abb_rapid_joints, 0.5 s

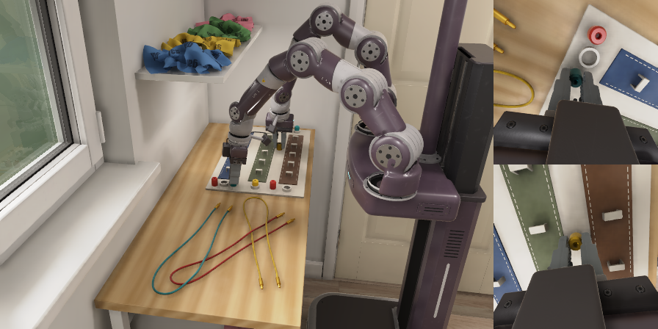R joints 7 16 33 110 -38 25 120, 377 -285 38, 0 -26 -97, -100 2 0, 18. L joints -26 38 18 83 -8 35 47, 496 -2 38, 13 3 -99, 25 -97 0, 18. Torso joints 638. Base. Camera 271 1200 713, 13 -88 -46, -99 -15 0
T_ROB_R: MoveAbsJ [6.7,15.7,32.9,109.7,-38.3,24.8,119.8], vmax, fine, tool0;
T_ROB_R: g_MoveTo 17.6;
T_ROB_L: MoveAbsJ [-25.9,38.2,18.3,83.1,-8.5,34.9,47.3], vmax, fine, tool0;
T_ROB_L: g_MoveTo 17.7;
Set_torso [638.0];
Set_base [0.0,0.0,0.0];

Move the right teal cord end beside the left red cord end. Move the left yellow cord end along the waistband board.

T_ROB_R: MoveAbsJ [15.0,16.3,28.0,105.6,-40.3,31.4,111.1], vmax, fine, tool0;
T_ROB_R: g_MoveTo 0.3;
T_ROB_L: MoveAbsJ [-28.9,24.8,20.5,96.6,-0.7,37.7,44.1], vmax, fine, tool0;
T_ROB_L: g_MoveTo 0.0;
Set_base [-0.1,-0.1,0.0];
